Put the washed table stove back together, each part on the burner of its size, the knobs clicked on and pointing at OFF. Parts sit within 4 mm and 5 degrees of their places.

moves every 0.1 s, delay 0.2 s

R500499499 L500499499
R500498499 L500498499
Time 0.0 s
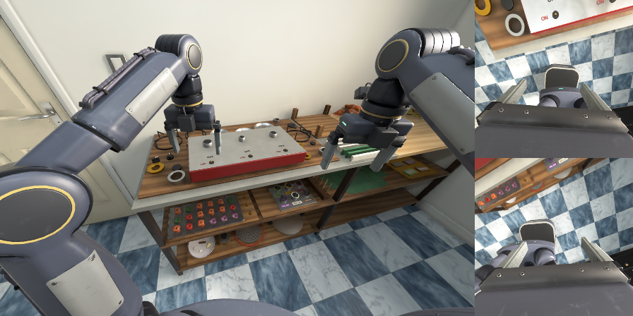C537 R569564325500600500600500493110e580539255 L472566345500600500600500494110e440539281 E503538

R500494499e500494500 L500494499e500494500
R499488499e500488500 L499488499e500488500
R499483499e500482499 L499483499e499482500
R499478499e500480500 L499478499e500480500
R500473499e500478502 L500473499e502478501
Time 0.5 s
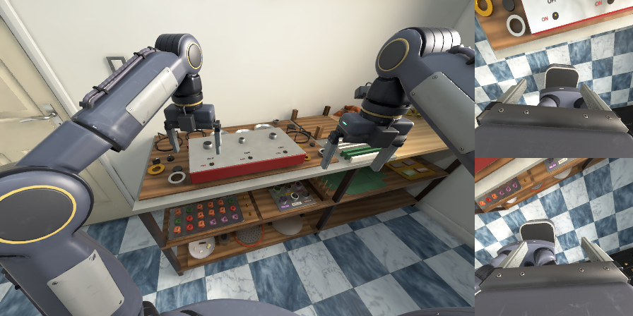C537 R569564325500600500600500493110e580540255 L472566345500600500600500494110e440540281 E503538

R500473499e499478502 L500473499e502479502
R500474499e499477501 L500474499e501478502
R499478498e500478500 L499478499e500478500
R499478498e500479500 L500479499e500478500
R500477499e500478500 L500478498e500478500
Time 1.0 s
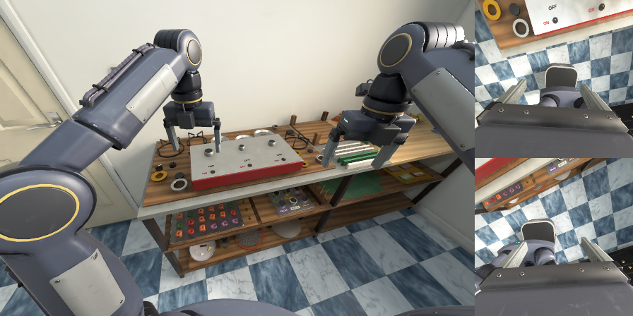C537 R569563325500600500600500493110e579539255 L472564345500600500600500494110e440539281 E503538

R500478499e500479500 L499478499e500479500
R500478499e500479500 L499477499e501479500
R499478499e500479500 L500477499e501479500
R499477499e500479500 L500478499e500479500
R500478499e501479500 L500479499e499479500
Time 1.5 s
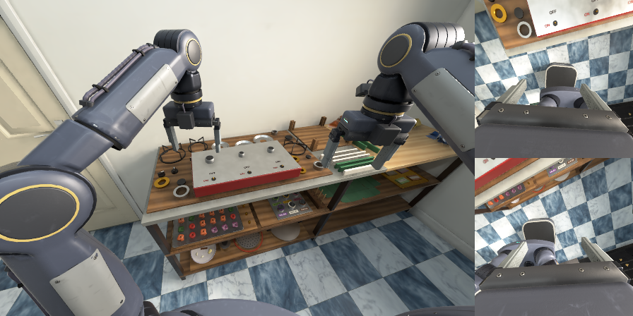C537 R569563325500600500600500493110e579540255 L472564345500600500600500494110e440540281 E503538

R500478499e500479500 L499478499e500479500
R500478499e500479500 L499477498e500479500
R499478499e500479500 L500478498e500478500
R499479499e501479500 L500480499e500479500
R499478499e501479500 L500479499e500479500
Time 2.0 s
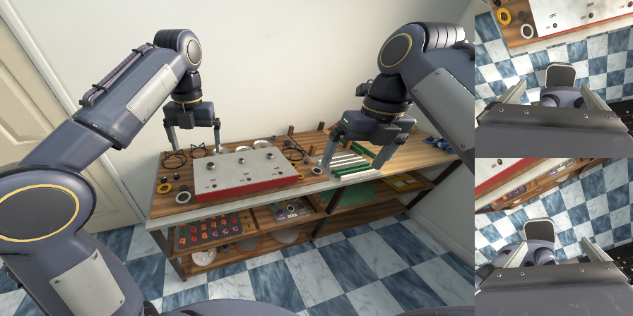C537 R569563325500600500600500493110e579540255 L472564344500600500600500494110e440540281 E503538

R500479499e501478499 L499480499e499478499
R500485498e501479497 L499484499e498479498
R500491498e500487498 L499490499e499487499
Le500495500
R499498499
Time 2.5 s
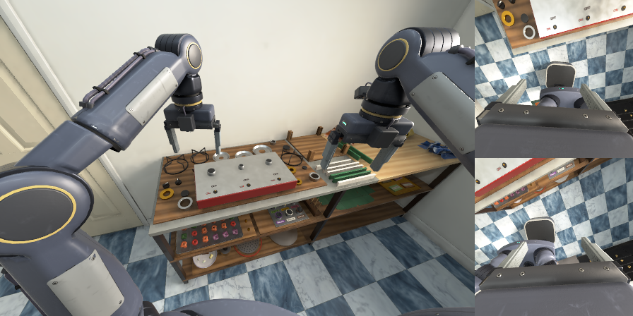C537 R569564325500600500600500493110e580540255 L472566345500600500600500494110e440540281 E503538

hold
hold
R500500499 L499499498
R504506499 L495504498
R508514499500501500500 L490510498500499500500
R514525499500502500500 L481518497500498500500
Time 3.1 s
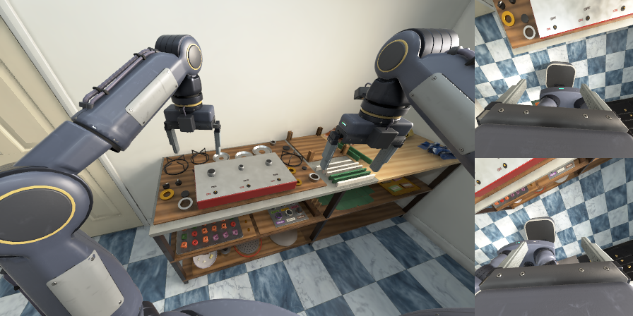C537 R569564325500600500600500493110e580539255 L472566345500600500600500494110e439539281 E503538

R520535499500503500500 L474525496
R524543499500503500500 L467532496500498500500
R526546499500503500500 L464535496500497500500
R527548500501503500500 L463537496500497500500
R527548500501504500500 L463537495500497500500
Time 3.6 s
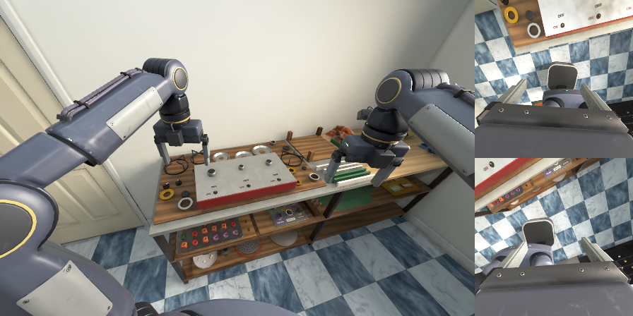C537 R578580325500600500599500490110e581539249 L461577344500600500600500496110e432538274 E503538

R527546500500504499500 L464536495501497500500
R527547500500503499500 L463536496501497500500
R527548500500503500500 L463536496500498500500
R526547499501503500500 L464536496500498500500
R527548499501504500500 L463537495500497500500
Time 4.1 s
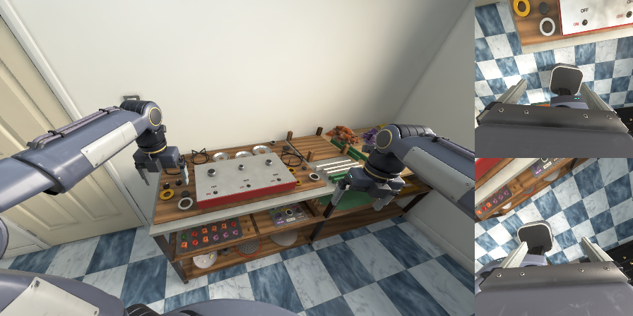C537 R592606326500600500599500484110e581539249 L442598342500600500600500502110e426539265 E503538

R525544499500503500500 L464535495500497501500
R522539499500503499500 L463536496500497501500
R517529500 L464537496501497500500
R510517499 L465535496501497500500
R506509499500501500500 L466533495
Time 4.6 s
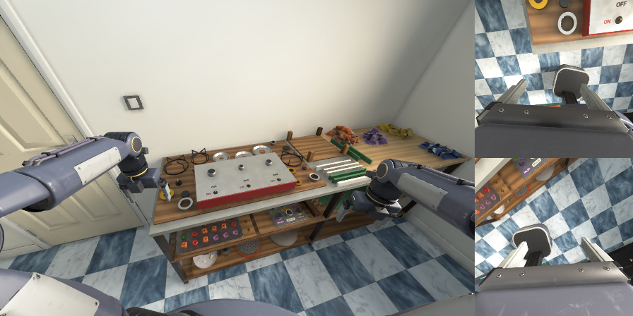C537 R606630326500600500598500478110e583540258 L422618340500600500600500507110e424539265 E503538

R503504499 L472528496500498500500
L479521497
L487512498500499501500
L493506499
L497502499
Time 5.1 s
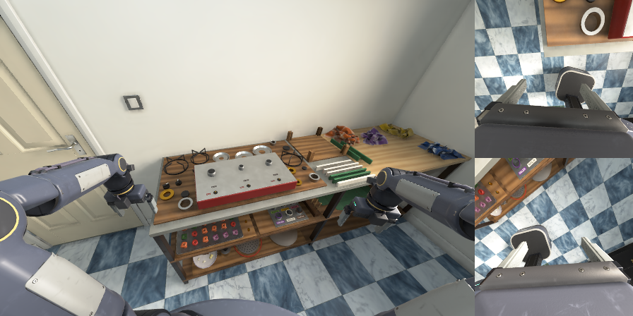C537 R609636326500600500597500477110e584541261 L407634339501600500599499510110e423540271 E503538

hold
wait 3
R500499499
L500499498
hold
hold
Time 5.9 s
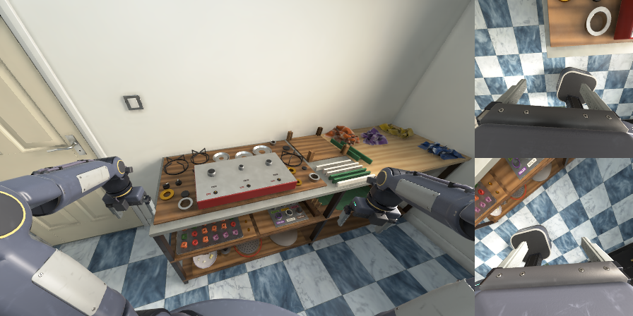C537 R609636326500600500597500477110e584541261 L405636339500600500599500511110e423541272 E503538

hold
B501498503
B505492510
R500499499 B511484522
B517475534
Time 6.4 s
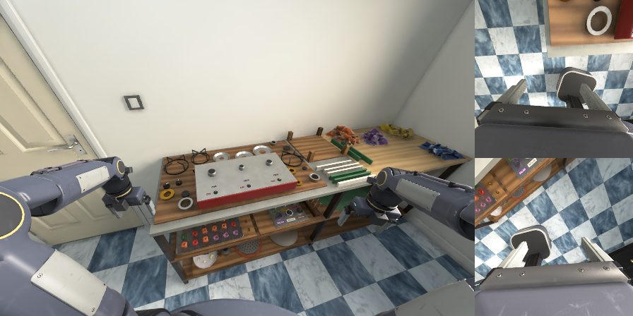C537 R609636326500600500597500477110e584541261 L405636339500600500599500511110e423541272 E503538

B522467546
B527461555
B531456562
B535451569
B539447575
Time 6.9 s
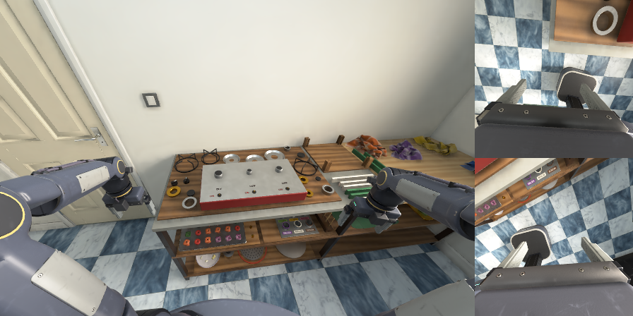C537 R609636326500600500597500477110e582541258 L405636339500600500599500511110e421541272 E503538

B541445579
B542444580
B541445580
B539446577
B537449573
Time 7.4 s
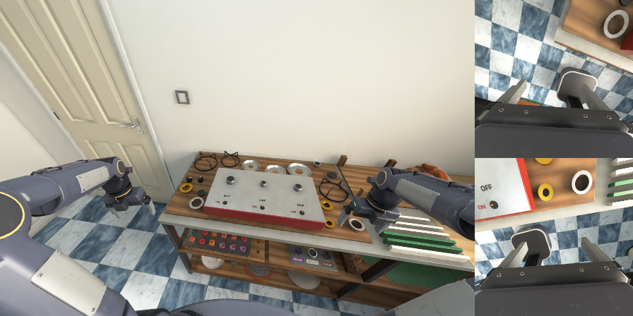C537 R609636326500600500597500477110e581541257 L405636339500600500599500511110e421541272 E503538

B533453566
B529459558
B525464551
B521471542
B514479529
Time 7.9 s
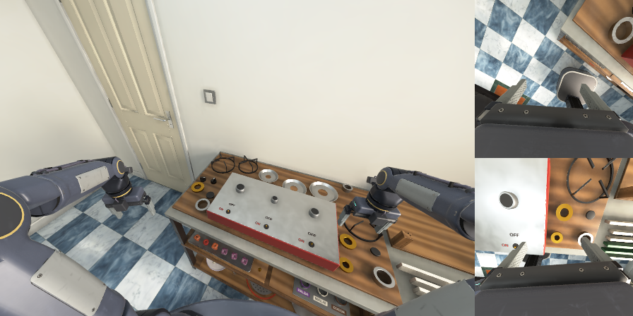C537 R609636326500600500597500477110e582541258 L405635338500600500599500511110e421541272 E503538

B508487517
hold
hold
hold
hold
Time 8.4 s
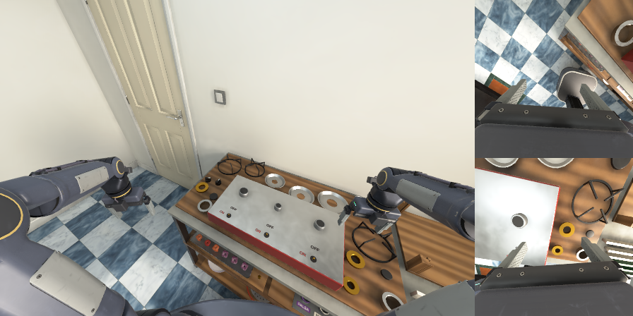C537 R609636326500600500597500477110e584541260 L404635338500600500599500511110e423540271 E503538

hold
hold
L500499499
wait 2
E496502
E476512
E448527
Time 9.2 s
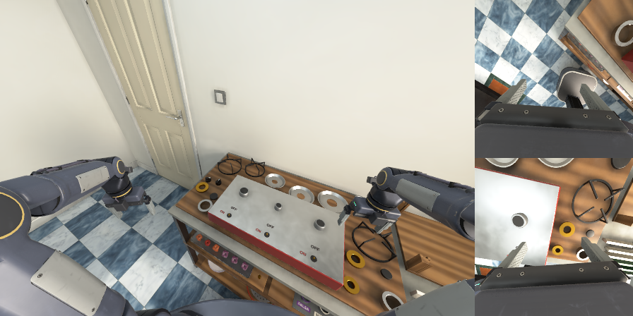C537 R609636326500600500597500477110e584541261 L405636338500600500599500511110e423541271 E503538

E424539
E420541
E439531
hold
hold
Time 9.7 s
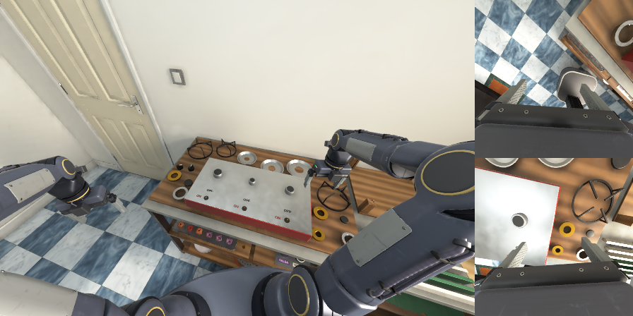C544 R581633352500600500600500502110e573539283 L380633312500600500593500536110e415538252 E489545

hold
hold
hold
hold
R502503504500501502460
R504507509500503504460
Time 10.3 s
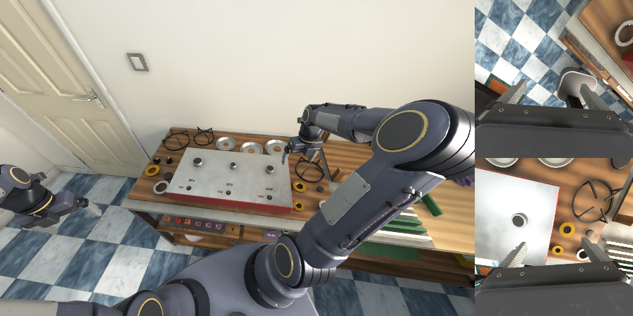C548 R565632362500600500599500515110e567537292 L371632297500600500588500547110e413537242 E482549

R508512518499505508460
R510516525499507511500
R512521531499509513500
R513523533500509514500
R514523535501509514500
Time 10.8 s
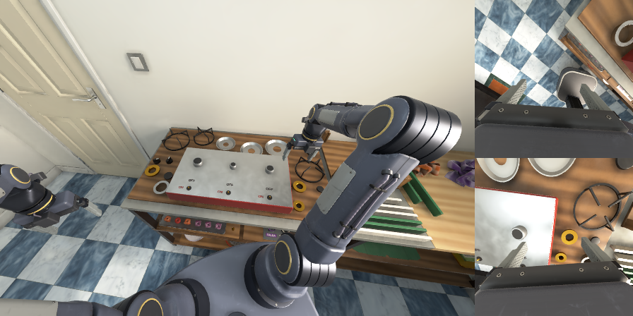C548 R569638371487599499599513506110e567541301 L371632297500600500588500547110e413537242 E482549

R514523536502510515460
R514523536502511515460
R514522535502510514460
R514522536503509514460
R513521536503509514468
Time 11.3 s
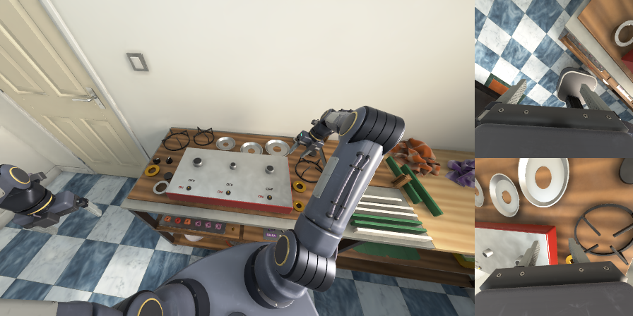C548 R576651390461592504591539489051e574557321 L371632297500600500588500547110e413537242 E482549

R514521536503510514500
R513520535504510514500
R511516528504508511500
R509512521503506508500
R505507513502504505500
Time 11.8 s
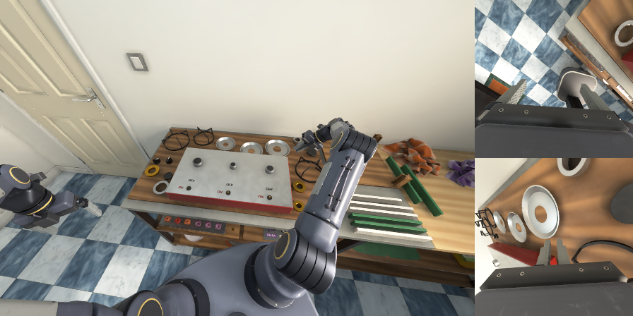C548 R583662409441579517576561477012e585582333 L371632297500600500588500547110e413537241 E482549

R502504507502503503500
hold
R500499500
hold
hold
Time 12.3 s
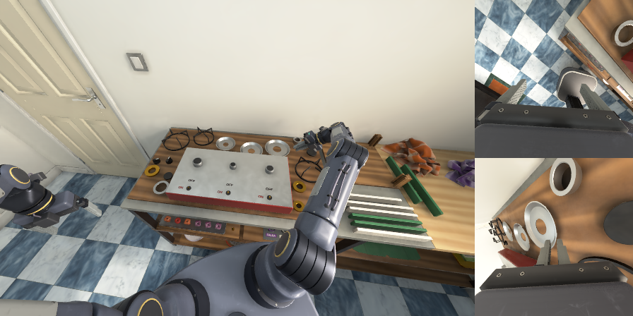C548 R585665414437574523570567475012e588595336 L371632297500600500588500547110e413537241 E482549

hold
hold
hold
R499498499
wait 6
R498506505500499500500
R496513510
R492516509
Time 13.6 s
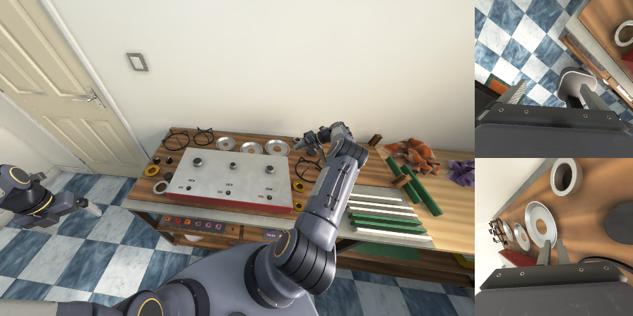C548 R585665415437574523570567475012e588594336 L371632297500600500588500547110e413537241 E482549

R490513505
R488512503
R489510503
R493506502
R496504500
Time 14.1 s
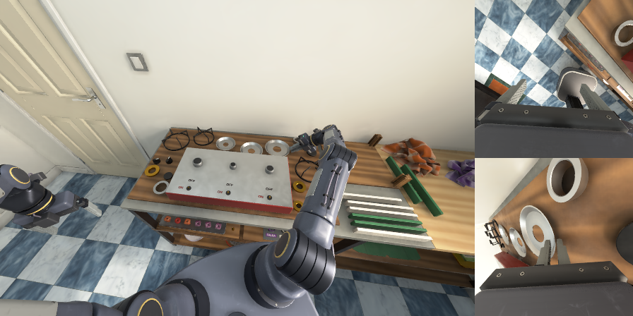C548 R581673419437574522570567476012e586603339 L371632297500600500588500547110e413537241 E482549

hold
R499500499
hold
hold
R499500499500500500488
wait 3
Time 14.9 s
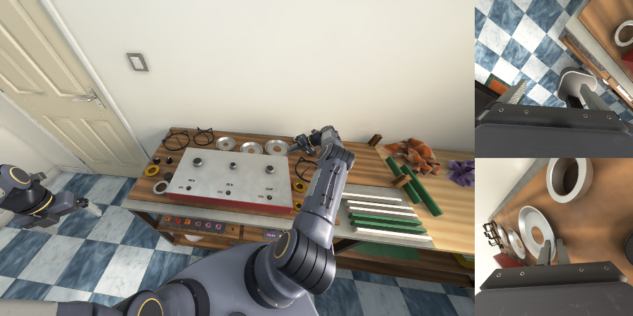C548 R579675419437574522570567476012e585604340 L371632297500600500588500547110e413537242 E482549

hold
hold
R500495499
R500487499
R497477498
R492469496
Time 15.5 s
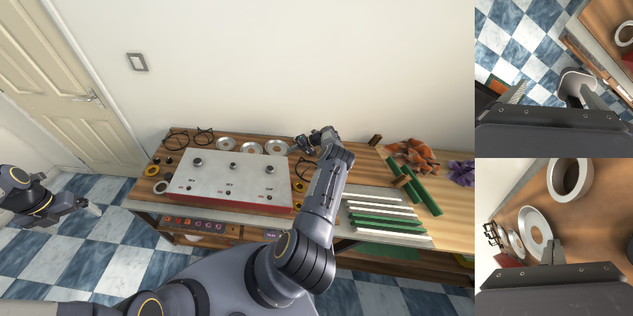C548 R579674419437574522570567476003e585602340 L371632297500600500588500547110e413537241 E482549

R487466493
R483469491500499501500
R478472490500498501500
R473475488
R467476485500498500500
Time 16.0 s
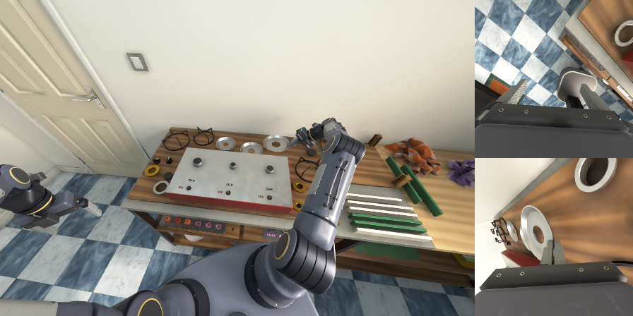C548 R573659417436574521570567476003e583585336 L371632297500600500588500547110e413537241 E482549

R462478482500497501500
R457481481501497501500
R453483479501497501500
R449484477500497501500
R450487477500497501500
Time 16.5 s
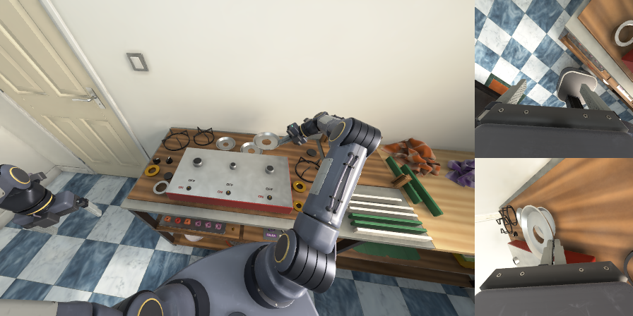C548 R556649410435574519571567479003e578570330 L371632297500600500588500547110e413537241 E482549

R449490477500497501500
R449492477500497501500
R449493478500497501500
R448493477500497501500
R449493477500496501500
